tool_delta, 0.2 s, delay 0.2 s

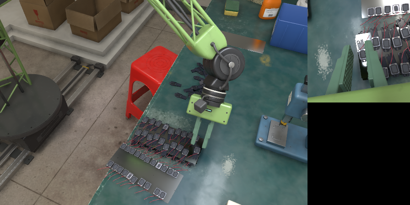R 127 642 387, -23 78 -59, -93 0 37, 21. Base. Camera 695, 0 76 65, 100 0 0

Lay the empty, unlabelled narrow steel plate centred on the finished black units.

R500500500 B500505507
